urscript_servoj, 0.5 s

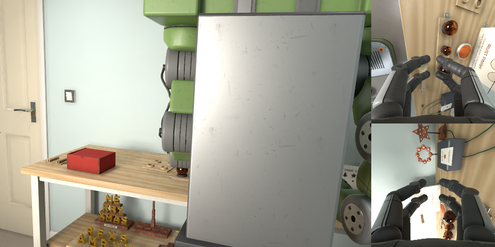R joints -20 -46 41 110 138 44 20, 509 -131 181, 95 0 -31, -31 1 -95, 24, tips 19 -20 147, 18 20 147, -18 20 147, -18 -20 147. L joints 13 -21 68 87 122 150 -72, 491 269 206, 34 0 -94, 94 0 34, 11, tips 18 13 147, 18 -13 146, -18 -13 146, -18 13 147. Torso joints 739. Base. Camera -623 7 477, 95 26 -16, 27 -96 5
servoj([-0.3410, -0.8108, 0.7089, 1.9273, 2.4008, 0.7708, 0.3575]) # right
rq_move(206) # right
set_thumb([0.019, -0.020, 0.147]) # right
set_index([0.018, 0.020, 0.147]) # right
set_middle([-0.018, 0.020, 0.147]) # right
set_ring([-0.018, -0.020, 0.147]) # right
servoj([0.2187, -0.3737, 1.1884, 1.5100, 2.1376, 2.6230, -1.2557]) # left
rq_move(233) # left
set_thumb([0.018, 0.013, 0.147]) # left
set_index([0.018, -0.013, 0.146]) # left
set_middle([-0.018, -0.013, 0.146]) # left
set_ring([-0.018, 0.013, 0.147]) # left
set_torso([0.739])
set_base([0.000, 0.000, 0.0000])

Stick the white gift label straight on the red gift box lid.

servoj([-0.3449, -0.8100, 0.7095, 1.9275, 2.3948, 0.7750, 0.3598]) # right
rq_move(205) # right
servoj([0.2212, -0.3730, 1.1876, 1.5095, 2.1398, 2.6228, -1.2569]) # left
set_thumb([0.018, 0.014, 0.147]) # left
set_index([0.018, -0.014, 0.147]) # left
set_middle([-0.018, -0.014, 0.146]) # left
set_ring([-0.018, 0.013, 0.146]) # left
set_base([-0.002, -0.073, 0.0021])
